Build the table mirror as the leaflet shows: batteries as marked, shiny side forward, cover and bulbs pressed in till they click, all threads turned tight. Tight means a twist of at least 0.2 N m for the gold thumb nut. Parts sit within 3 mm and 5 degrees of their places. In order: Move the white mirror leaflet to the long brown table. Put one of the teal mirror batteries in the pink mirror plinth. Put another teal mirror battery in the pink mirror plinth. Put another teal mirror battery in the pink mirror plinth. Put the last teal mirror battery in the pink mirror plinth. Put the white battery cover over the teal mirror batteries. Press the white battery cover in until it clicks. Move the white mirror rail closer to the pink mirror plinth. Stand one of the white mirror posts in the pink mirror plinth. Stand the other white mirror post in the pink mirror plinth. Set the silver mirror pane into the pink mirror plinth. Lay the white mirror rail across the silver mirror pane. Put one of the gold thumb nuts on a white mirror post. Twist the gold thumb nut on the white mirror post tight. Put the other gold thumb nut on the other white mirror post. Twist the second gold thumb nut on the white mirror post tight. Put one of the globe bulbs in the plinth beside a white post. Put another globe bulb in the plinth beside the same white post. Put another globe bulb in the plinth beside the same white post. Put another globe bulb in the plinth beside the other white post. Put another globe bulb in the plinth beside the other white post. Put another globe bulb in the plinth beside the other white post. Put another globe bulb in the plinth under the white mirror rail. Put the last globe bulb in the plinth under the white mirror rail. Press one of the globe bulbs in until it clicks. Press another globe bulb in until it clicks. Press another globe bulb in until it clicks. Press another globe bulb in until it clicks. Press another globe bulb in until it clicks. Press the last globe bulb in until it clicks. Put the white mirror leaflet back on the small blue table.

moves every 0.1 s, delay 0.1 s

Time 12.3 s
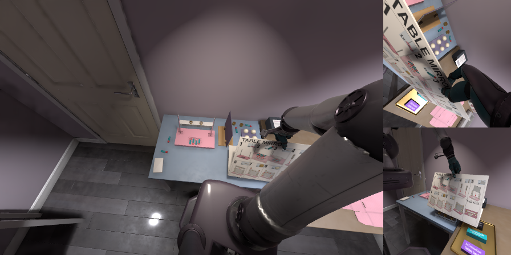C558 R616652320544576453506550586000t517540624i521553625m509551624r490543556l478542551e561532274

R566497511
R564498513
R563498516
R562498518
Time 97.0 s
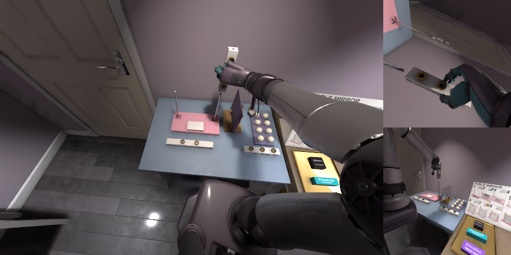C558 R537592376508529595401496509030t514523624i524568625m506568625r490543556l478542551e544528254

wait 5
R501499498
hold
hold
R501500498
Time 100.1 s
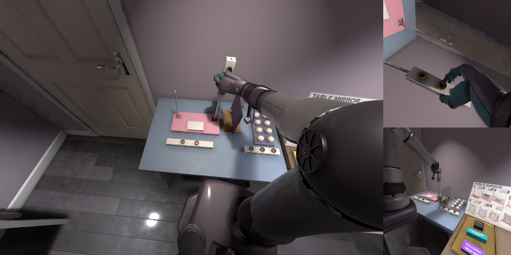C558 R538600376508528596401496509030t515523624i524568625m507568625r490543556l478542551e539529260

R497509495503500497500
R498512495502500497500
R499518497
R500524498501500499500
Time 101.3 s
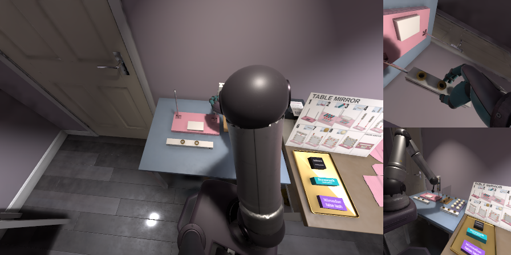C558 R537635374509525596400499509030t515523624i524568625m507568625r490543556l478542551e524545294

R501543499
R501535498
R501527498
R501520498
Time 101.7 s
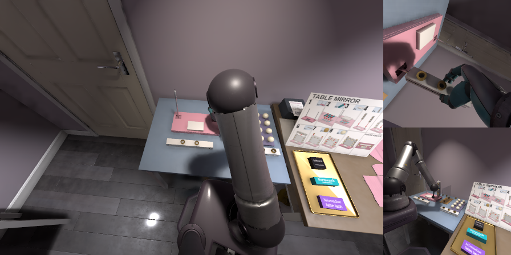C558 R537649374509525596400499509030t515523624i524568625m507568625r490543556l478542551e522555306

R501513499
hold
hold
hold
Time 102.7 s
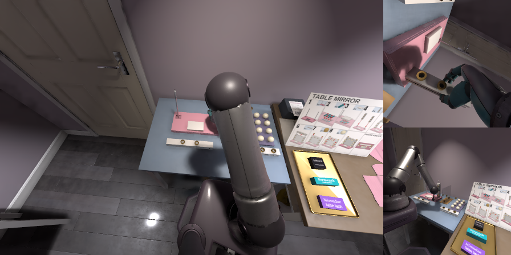C558 R536653374509525596400499510030t515523624i524568625m507568625r490543556l478542551e521559310

R500506499
R501505499
hold
hold
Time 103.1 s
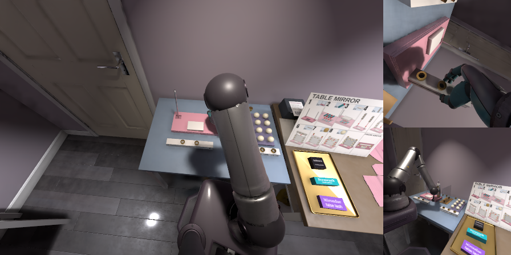C558 R536655374509525596401499510030t514523624i524568625m507568625r490543556l478542551e521561311

R500499499
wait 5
R500499498t502524493i499488497m499489496
Rt500506499i500497499m500497499
Rt500498500i500502500m500501500
Rt500497500i500504500m500504500
Rt500494500i500507500m500507500r500499501l500500501
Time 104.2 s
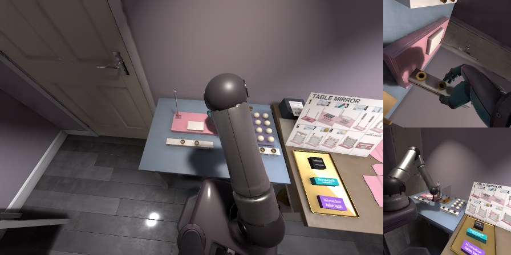C558 R536655374509525596401499510035t514520624i524570625m507570625r490543556l478542551e521561311

Rt500492500i500509500m500511500r500498504l500499504
Rt501494500m500506500r500499503l501497504
Rt501498500i499503500r500498506l500499504
Rr500499504l500500502
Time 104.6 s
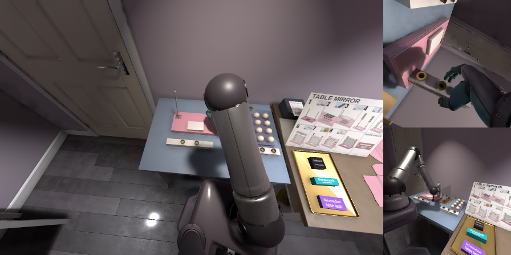C558 R536655374509525596400499510050t515514624i524579625m507579625r490541560l478539555e521561311

R500498492t500501500r500500504l500500502
R499495481t500501500m499500500r500501503
R499493470499499499500t500499500i500502500m499502500r500500502l501500502
R500494463498497498500r500500502
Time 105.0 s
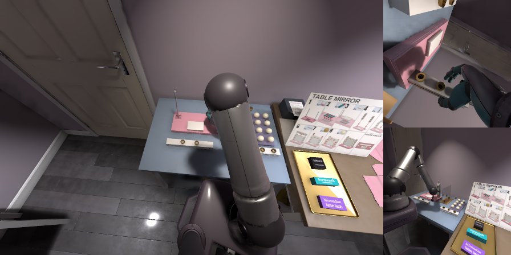C558 R536654369509525596400499510049t515515624i523579625m506579625r490541564l478539557e521559309

R505502458494493496500r500499501l500500502
R512513453488487492500r500499501
R520521451483482488500
R526525451479479486500l501500501e502505506
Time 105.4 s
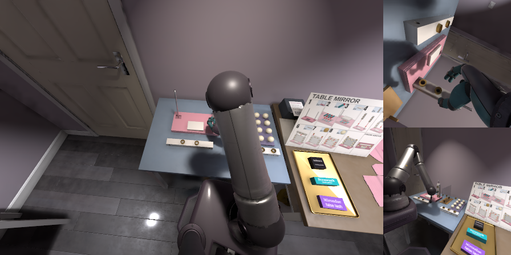C558 R538657355500535594400508497052t515514624i523580625m506581625r490540566l478539559e523557308

R531525453476478484500e499507506
R536523456473477481500e495507504
R542519460471476478500e491508504
R549515465469476476500e487512505
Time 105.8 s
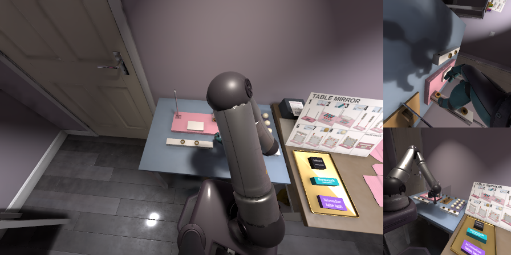C558 R548666340487561578408522468052t515514624i523580625m506581625r490540566l479539559e522560310

R557509470468475474500e484518508
R564502476466475472500e483525512
R570493482465474471500e485531516
R573485489465473472500e489537520
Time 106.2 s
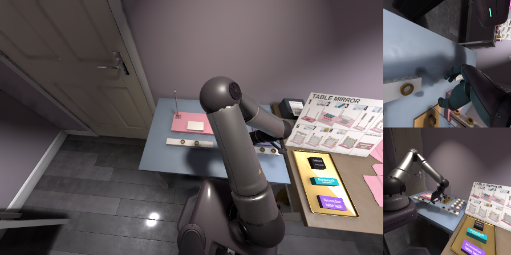C558 R567669330491588547430528434052t515514625i523580625m506581625r490540566l479539559e517566314

R571480494465471473500e491541521
R564478497466469475500e491545521
R550484499469468476500e484543515
R532494500474469478500e474541507
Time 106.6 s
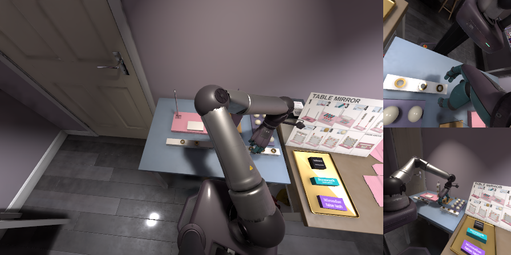C558 R589663327508599511464513408052t515514625i523580625m506581625r490540566l479539559e514579320

R517507500481473482500e471537501
R507518500488481488500e477532500
R503520499494489493500
R502514499
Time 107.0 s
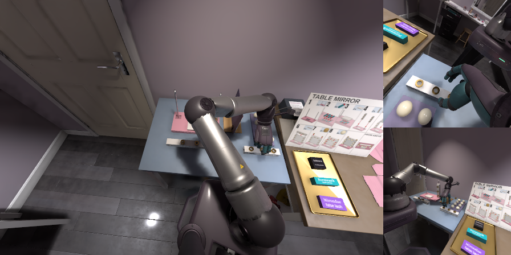C558 R594667326523597497489500401052t515514625i523580625m506581625r490540566l479539559e507590320

hold
hold
hold
hold
R501509499
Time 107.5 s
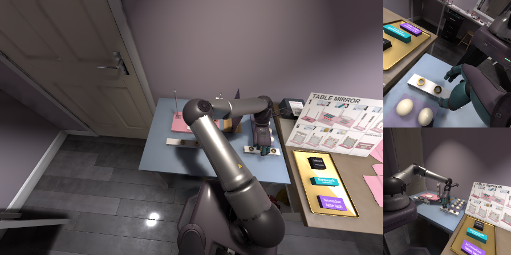C558 R594669327524597497491500400052t515514625i523580625m506581625r490540566l479539559e506591320

R501518499
R501525499
R500525499
R500522499
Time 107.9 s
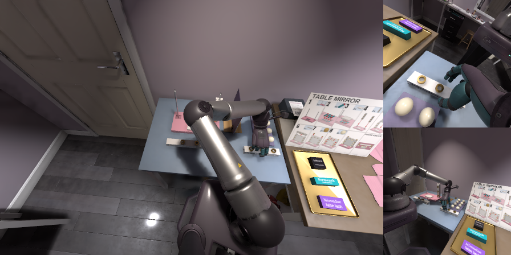C558 R594675326524597497491500400052t515514625i523580625m506581625r490540566l479539559e507595322

R500516499t500505500i500495500m500495500
R500510499
R500505499t500505500i500495500m500495500
R501502499t500504500i500495500m500495500
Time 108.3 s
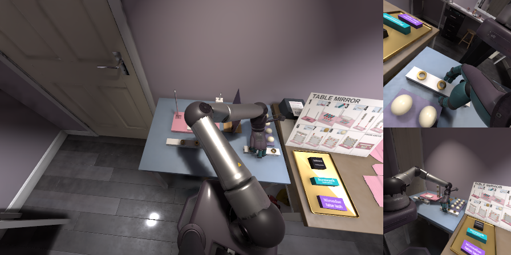C558 R594680327524597497491500400043t515518625i523576625m506576625r490540566l479539559e507597323

Rt500504500i500495500m500495500
Rt500504500i500495500m500495500
Rt500504500i500495500m500495500
Rt500505500i500495500m500495500
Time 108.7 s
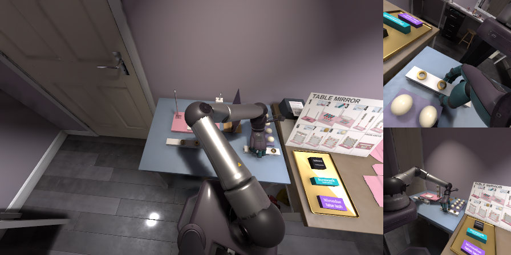C558 R594680327524597497491500400034t515521625i523570626m506570626r490540566l479539559e507597323

Rt500506499i500497499m500497499
Rt501520495i499491498m500492497r500501498l500500498
Rt503533489i498485496m500486494r500500497
R500493499t503535487i498483495m500484493l501500497
R499480499501501501500t504536487i498481494m499482493r500500497
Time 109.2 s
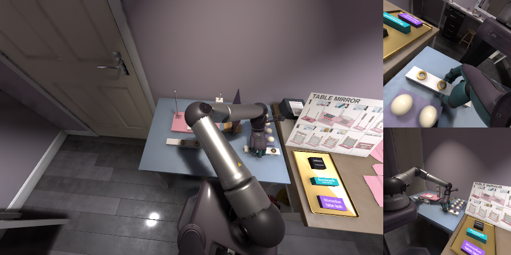C558 R594680327524597497491500400030t515524624i523569626m507569625r490540563l479540557e507597323

R493467499503504505500r500500497l501500498
R485459498507509512500r500500497l500500498
R474457497511515520500t504535486r500500497l500500498
R464458496515521528500e525440486
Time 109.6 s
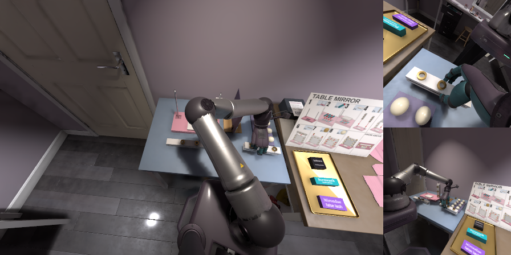C558 R591670327517599501485503401030t515524625i523569625m506569625r490540561l479540555e508590321

R454460497520525533500r500501497l500501498e528438481
R447462497523526536500e527438475
R442464499527525536500e524440468
R438466502530523536500i498481494r499501499l500501498e520443463
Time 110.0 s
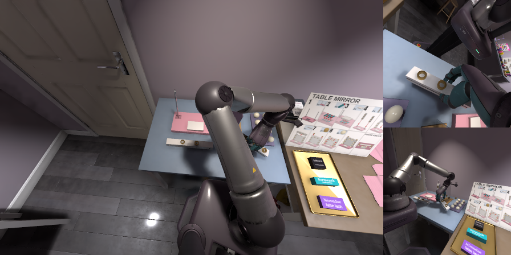C558 R572656327480594527452515414029t516524624i524569625m506569625r490541558l479541553e517565312

R436467506532522534500e523441453
R435466511532520532500e524443448
R435465516531519530500r500501499e520452448
R437463521530518527500e512463453
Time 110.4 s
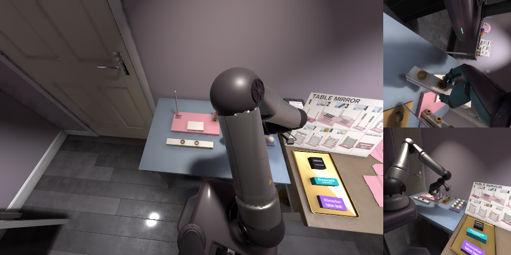C558 R550644332461566564427520435029t516524624i524569625m506569625r490542557l478541551e524546297

R439461525529518525500e506472457
R443459529528518522500e502476458
R446456531526519520500e501479456
R448454533523519517500
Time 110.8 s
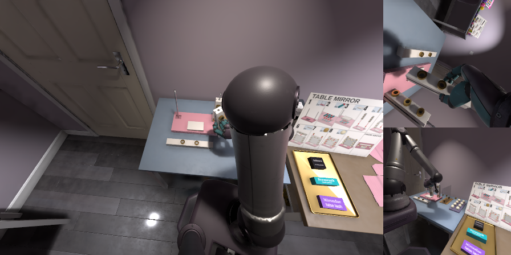C558 R530630343464532588411516458029t516524624i524569625m506569625r490542556l478541551e525538282

R449453534521519515500
R449453534518519512500
R449453535514519510500
R448452536510519508500
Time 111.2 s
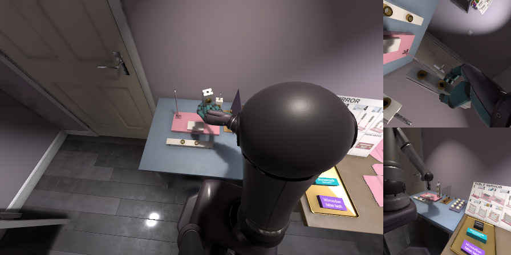C558 R514614355481507598402509481029t516524624i524569625m506569625r490542556l478541551e527532266

R448453537506518506500
R447455537501517504500
R447460535495514502500
R448464533490511502500e500499486
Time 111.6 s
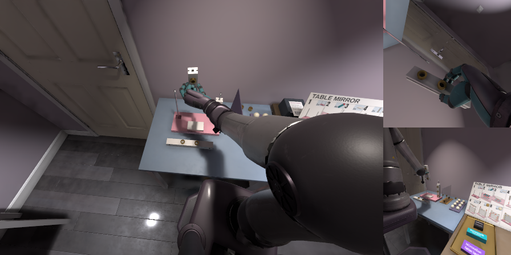C558 R498599368501503600400504501029t516524624i524569625m506569625r490542556l478541551e532529256

R451469530486508501500t502535487r500501499
R453474528482506501500
R460484523483504501500
R471498517486503501500
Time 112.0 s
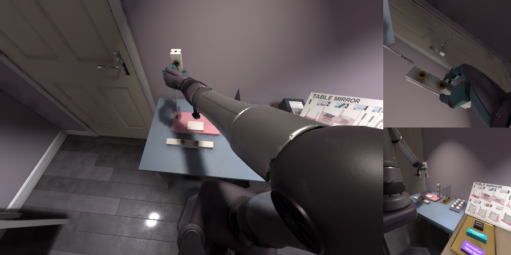C558 R483591378509521597400504508029t515524624i524569625m506569625r490543556l478541551e530529255

R483507510491502500500
R492508505
hold
R499501499
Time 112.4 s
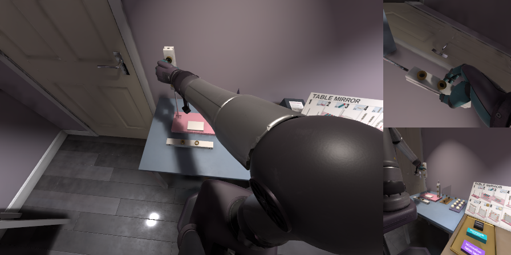C558 R479593381510528595401505509029t515524624i524569625m506569625r490543556l478541551e527530258

hold
hold
hold
R500501500500499500500
R500503500
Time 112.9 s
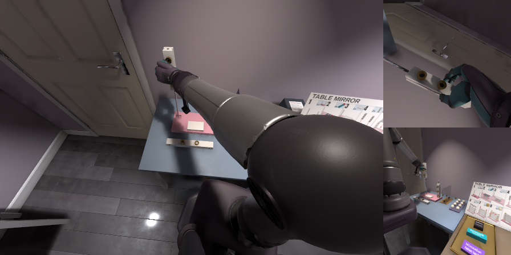C558 R478593381510528595401505509029t515524624i524569625m506569625r490543556l478541551e527530258

R500505500
R500506499
R501506499
R500506499
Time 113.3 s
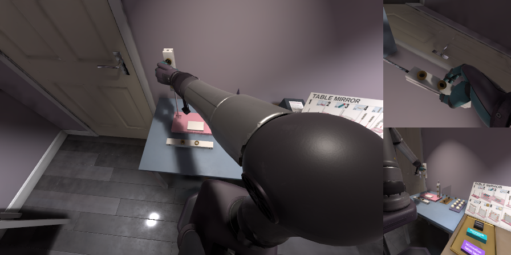C558 R478595381509529595400505508029t515524624i524569625m506569625r490543556l478541551e525531259

R500506500
R499506501
R500506500
R501505499500499501500
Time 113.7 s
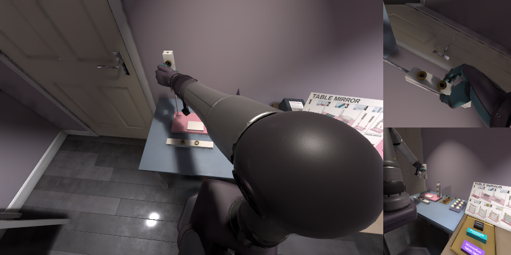C558 R478598382510529595400505508029t515524624i524569625m506569625r490543556l478541551e523532260

R502506498
R501506498501500501500
hold
hold
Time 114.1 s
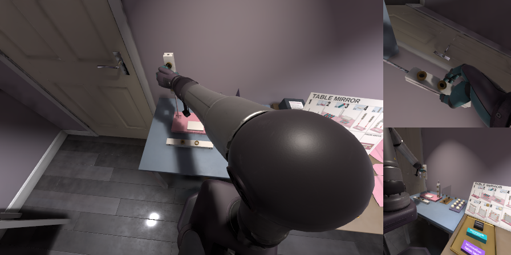C558 R478600381509528596400504508029t514524624i524569625m506569625r490543556l478541551e522532260

hold
hold
R503502497501499502500
R505505495503499503500
R506508494503500503500t505535487
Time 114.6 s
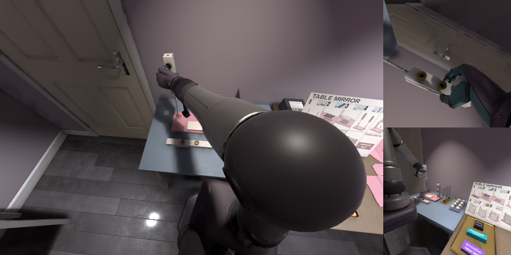C558 R478600381508528596400503508029t514524624i524569625m506569625r490543556l478541551e522532260

R506510495503500502500
R504515497
R503522498
R501532498
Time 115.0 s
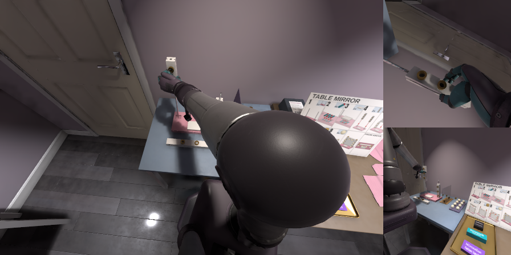C558 R479604380508525596400501508030t515524624i524569625m506569625r490543556l478541551e520533261

R501541498e465518517
R501549499e460524521
R501553499
R502556499
